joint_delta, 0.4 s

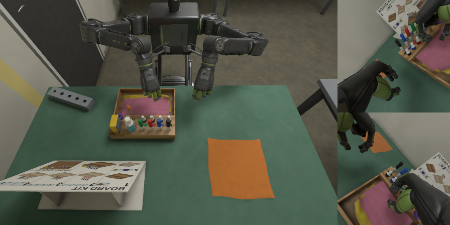R joints 116 35 -97 98 86 -69 48, 528 -80 130, -1 -1 -100, 95 32 -1, 23, tips 15 28 124, 23 66 126, 6 65 125, -10 40 66, -22 39 59. L joints 101 37 -75 99 -104 83 -135, 528 116 134, 0 -1 -100, -96 29 0, 23, tips 15 -28 125, 24 -66 126, 6 -66 125, -10 -40 66, -21 -39 59. Torso joints 215. Base. Camera 1004 5 760, -51 -3 -86, -2 100 -2

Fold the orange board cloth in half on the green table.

R500490499493500498503500t500500500i501500499m500500500r500500500l500500500 L497508501500502496494499t500500500i500500500m500500500r500500500l500500500 B514529500
